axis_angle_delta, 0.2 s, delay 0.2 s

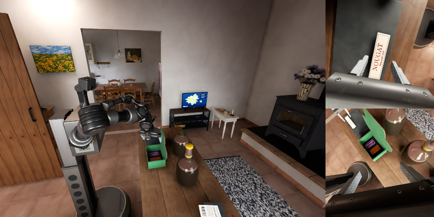R 503 -260 385, 22 41 -88, 88 -47 0, 110. L 546 366 72, -1 -21 -98, -100 4 0, 64. Base. Camera 383 -1056 930, 22 90 -37, 97 -24 0

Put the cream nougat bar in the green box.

right position: 0.0 0.0 0.0
left position: 0.0 -0.3 -2.0; rotation: 0.15 -0.64 0.75 0.7
base: 0.0 0.0 0.0
